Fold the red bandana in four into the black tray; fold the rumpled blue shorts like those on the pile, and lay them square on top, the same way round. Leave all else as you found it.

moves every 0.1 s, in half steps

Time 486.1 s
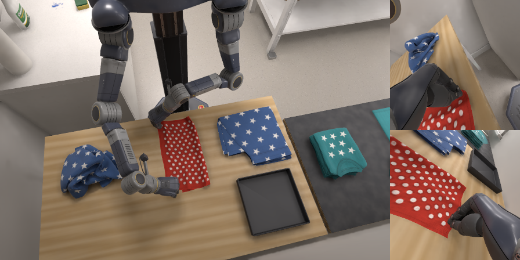C567 R479755297500600500600500509000t514547624i522552626m504548625r487548621l472550609e417702358 L460755376500600500595500531000t512452623i521454624m503451627r488453622l472451609e548729420

R505482503 L505484503t503505501i500495501m501499498r500496500l500496500
R503486502t501506498i499494498m500500499 L504488500
R503490502t502510496i499492497m500499499 L502492501m501500499
Rt501507497i500494498m499500500 L501496503t505480491i499510496m501507497
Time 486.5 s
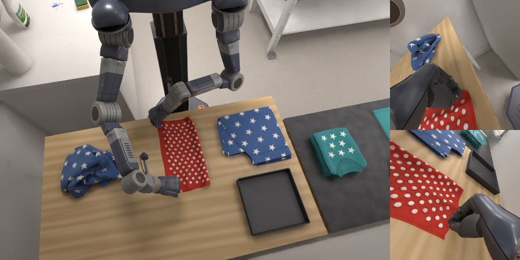C567 R479752297500600500600500509000t514545624i521552626m504549625r487551621l472553609e417702358 L461752376500600500595500531000t512456624i521450625m504448626r488450622l472447609e548729419

R501498503t501502498i500496498m499501500 Lt504483493i499508497m500506497
Rt500499500i500498499m500501501 Lt502494497i500503499m500503498
Rt500500499i499498499 Lt502502500i500499500m500501499
Rt500502499i499497499 Lt502501500
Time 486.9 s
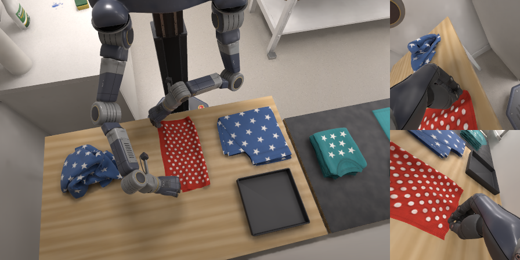C567 R479752297500600500600500509000t514544623i522552626m504549625r487551621l472553609e417702358 L461752376500600500595500531000t512454623i522451625m503448626r488449622l472447609e548729419

Rt500502499i500497499 L502500501r500499500
R501500503t500496501i500503501m499506501r500505501l500505501 L503500499502502501500t501505500i501495501m500496500r499495501l499495501
R500502504t500485501i501513501m499516501r500512501l499513501 L505502496t501516501i501485502m499489501r499486501l499490501
R500504504498500499500t500478501i500519501m499519501r500516500l500516500 L505504496t501523501i501480501m500479502r500482500l500483500
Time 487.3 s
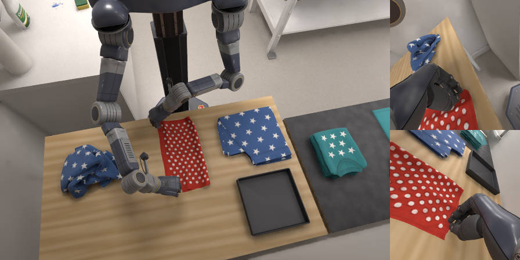C567 R479752297500600500600500509003t514539624i522557627m503556626r487556622l472559610e417702358 L461752375500600501595500530002t513461623i523444626m503443626r487443622l472442610e548728419

R500504504i499515499m500514499r501511499l501511499 L505506496i500483500m500486500r501489499
R500506504m501508500r500510500l501508499 L504506497i499491499m501492498r500492499l501491500
R500506504m501503500 L504508497t501503500r500496500l501496500
R501506503l500503500 L501508498i499500500
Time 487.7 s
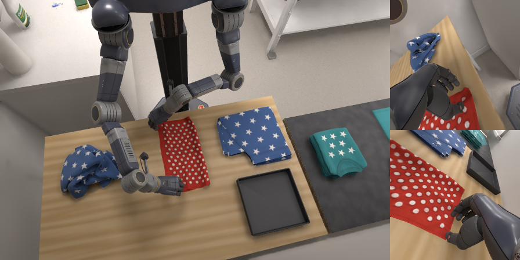C567 R479754297500600500600500509034t514522624i521571626m504571626r487571622l472572609e416703359 L462754374500600501595500530035t514478624i523428626m504429625r487429622l472428609e548728419

R501506503r500501500 L501506498
R501506503t501501500 L503506499i499501500
R499506502 L504508500t501499501m500501501
Lm500501501
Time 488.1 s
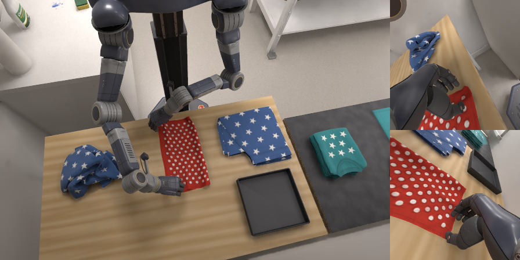C567 R479756297500600500600500509034t515522624i521572626m504571626r487572622l472573609e417703359 L463755373500600501595500530035t515478624i522429626m504428625r488429622l473427609e548729420

R501500503 Lm500501500
hold
hold
R501504503 L499504502
R502512501 L499512502
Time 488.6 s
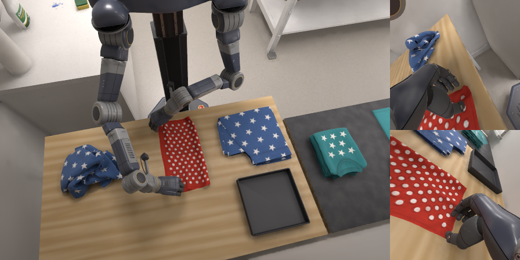C567 R479757297500600500600500509034t515523624i521572626m504571626r487572622l472573609e417704359 L462756373500600501595500530033t515477625i521429626m504429625r488429622l473427609e548729420

R502518501 L499518502
R501520503 L501520503
R501520503 L501518503
R501518503 L501512503
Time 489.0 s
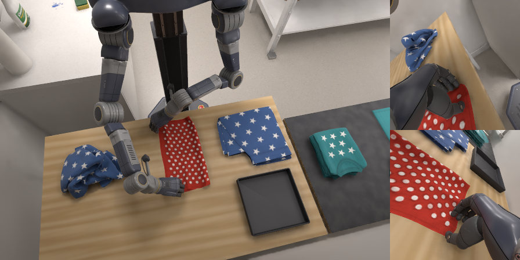C567 R479761297500600500600500509034t515523624i521571626m504571626r487572622l472573609e418704359 L462761373500600501595500530033t515477625i521429626m504429625r488429622l473427609e548730423

R501514503
R498512503m500501500
Ri500500499 L501500498
R499510502 L501502498
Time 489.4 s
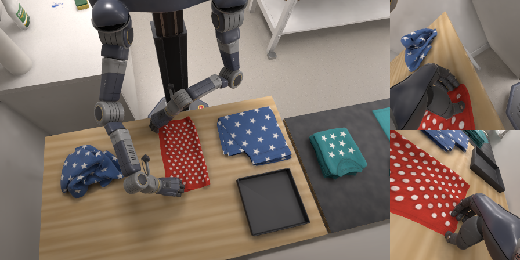C567 R479761297500600499600500509033t515523624i521571625m504571625r487572622l472573609e419704359 L462761373500600500595500530033t515477625i521429626m504429625r488429622l473427609e548730423

Ri500499500 L500504500
R500508504 L500504500
R500506504t499502500m500499500r500495500l500495500 L502506501
Rt500507499i500498500m500498500r500494500
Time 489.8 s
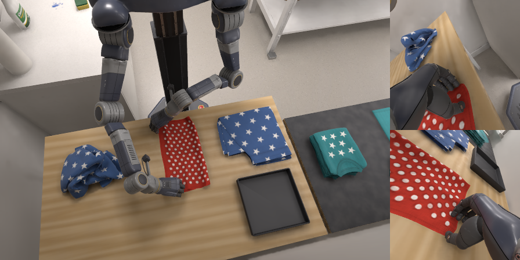C567 R479761297500600499600500509033t516523624i521571625m504571625r487570622l472572609e419704359 L462761373500600500595500530033t516477625i521429626m504429625r488429622l473427609e548730423

Rt500510498i500496499m500497499 Lt499500500
Rt500507499m500498500l500498500
R498506503t500501500i500498500r500498500l500498500
Rt500498501l500498500
Rr500498500l500498500 L500504500
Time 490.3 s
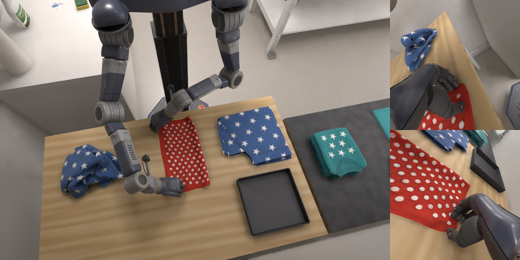C567 R480761297501600499600499509023t516530623i521568625m504568625r487565622l472567609e419705359 L462761373500600501595500530033t515477624i521429626m504429625r488429622l473427609e548730423

Rt500498501m500499500
Rr500499500l500498500 L500504500500500500500
Rt500498500r500499500
Lt498500500
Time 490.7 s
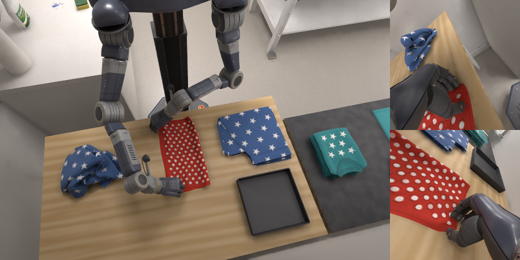C567 R480761297501600499600499509024t515529623i521568625m504567625r487563622l472565609e419705359 L462761373500600501595500530033t515477624i521429626m504430625r488429622l473427609e548730423

Rt500507498i500496499m500497499 Lt499495500i500506500m500505500r500505500l500504500
Rt502521493i499488497m500493498
Rt504533486i499481494m500490497 L501506503t500495500i500506500m500505500r500506500l500505500
R498506503t504529486i499483494m500491497r500499500l501499500 Lt500495500i500506500m500505500r500506500l500505500
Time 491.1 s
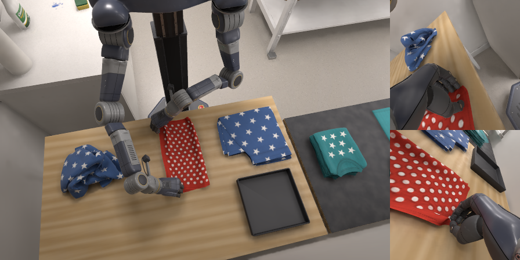C567 R480762297500600500600500509000t517546618i520559623m504560623r487563622l472564609e419705359 L462761373500600500595500531024t515474625i521435626m504435625r488435622l473432609e548730423

Ri500486495m500492498r500497500l501497500 L499504502t500495500i500506500m500505500r500506500l500505500
R499506502t503521489i500485495r500496500l500497500 Lt501494500i500507500m500505500r500506500l500505500
Rt503522488i500483494m501492498r500496500l500497500 Lt501494500i500507500m500505500r500506500l500505500
Rt502522488i499482494m501492498r500497500l500497500 Lt501493500i499507500m500505500r500506500l500505500
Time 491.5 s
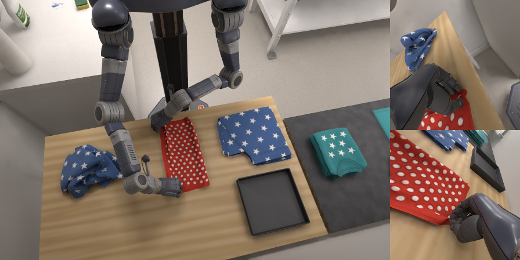C567 R479762297501600499600499509000t518548619i521560624m504555622r487558622l472561609e419704359 L462761373500600500595500530013t515470625i522443626m504442626r487443622l472439609e548729423

Rt502522488i499481493m501494498r500497500l500497500 L501506503t500493499i499507499m500506500r500506500l500506500
Rt503523487i499480492m500494498r500497500l500497500 Lt500492500i500508499m500506500r500506500l500506500
R500508504t503523487i499479492m500493498r500497500l500497500 Lt501497499i500507498m500506499r500506500l500506500
R500506504501500503500l500497500 L500504500m500506499r500506499l500506500
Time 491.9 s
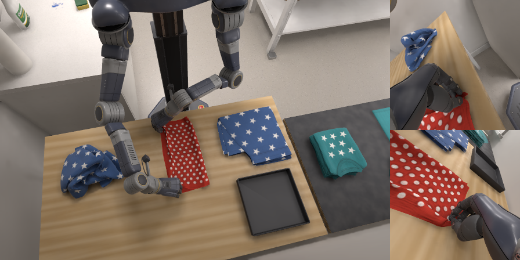C567 R480761297501600499600499509000t517552618i524558624m504552623r487555622l472557609e419704359 L462761373500600500595500530002t514467625i521451625m504448626r487450622l472446610e548730423

Rt503521488i496479492m501493498r500498500 Lm500506499l500506500
Rt503522487m501493497r500497500l500498500 Lt501489497m501502499
R498508503i498478491l500498500 Lt502474491i499509496m501504497
Rt506522487m501492496r500498500l500498500 L501504503t505461481i498517491m501508494
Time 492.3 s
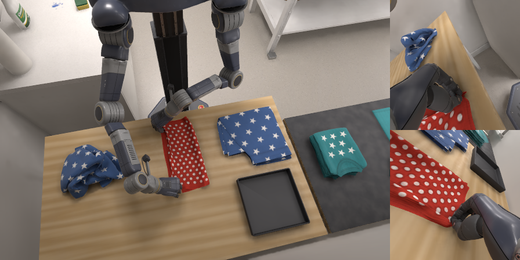C567 R480761297500600499600500509000t514552618i518558625m504553624r487552622l472554609e419704359 L462761373500600500595500530000t515461623i521453624m504448626r487453621l472451610e548730423

R499506502i502477490m501491496l500498500 L501506503t505461478i498519489m501511493
Rt505523486r500499500 Li498518490
Rm501490495r500499500 Li498519490
Rt505521487i499477490r500498500l500499500 Lt506466480m501513493
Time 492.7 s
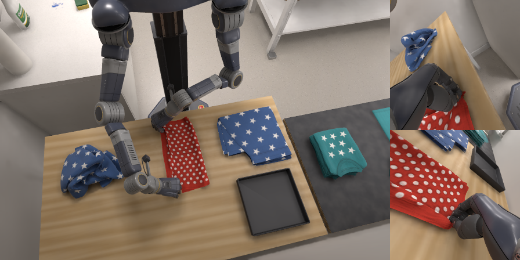C567 R480761297500600499600500508000t515555618i521557625m505547622r487550622l472552609e419704359 L462761373500600500595500530000t514457622i521452625m504447626r487453621l472451610e548730423

Ri498477489 Lm501514493
Li498521489
Lt507466480
hold
Ri496478490
hold
hold
Rl501499500
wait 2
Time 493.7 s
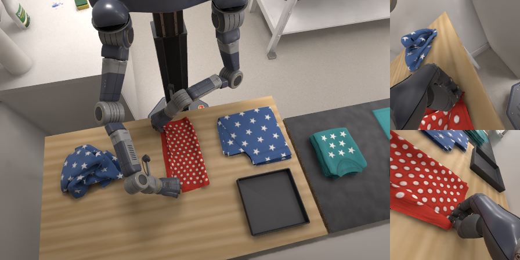C567 R480761297500600499600500509000t516555618i523556625m505547622r487549622l473551609e419704359 L462761373500600500595500530000t513456622i521452625m502447626r487453621l472451610e548730423

R498504503 L502504501
R500500504 L502500501
R502494505 L503494502
R502486505 L505488503
R503480504 L505482503
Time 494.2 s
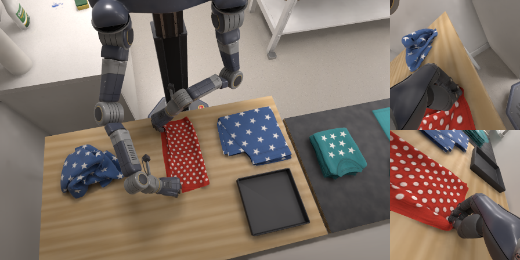C567 R480760297500600500600500509000t516556618i523556626m505547622r487549622l473551609e418704359 L463760373500600501595500530000t512453621i521452625m502448626r487453621l472451610e548730423

R505476503 L505478503t508469481i498522488
R505474503 L505478503
R505476503 L506478501m503514493
hold
